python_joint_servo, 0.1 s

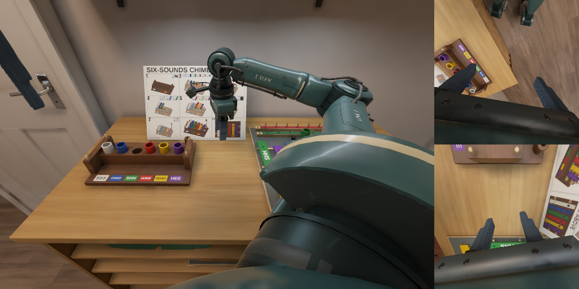R joints 81 81 -68 108 -87 102 -28, 387 -418 130, 0 0 -100, 81 -58 0, 49. L joints 144 11 -102 83 -38 97 -111, 353 -2 369, 0 0 -100, 0 100 0, 110. Torso joints 342. Base. Head -48 38. Camera 87 -64 442, 52 -59 -62, -75 -67 0
right.servo_j([1.406, 1.417, -1.193, 1.884, -1.526, 1.781, -0.483])
right.gripper.move(0.049)
left.servo_j([2.511, 0.195, -1.786, 1.442, -0.661, 1.698, -1.938])
left.gripper.move(0.110)
torso.move(0.342)
base.move(0.000, 0.000, 0.000)
head.move(-0.842, 0.670)

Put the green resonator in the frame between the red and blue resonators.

right.servo_j([1.381, 1.560, -1.184, 1.875, -1.511, 1.758, -0.595])
head.move(-0.840, 0.669)
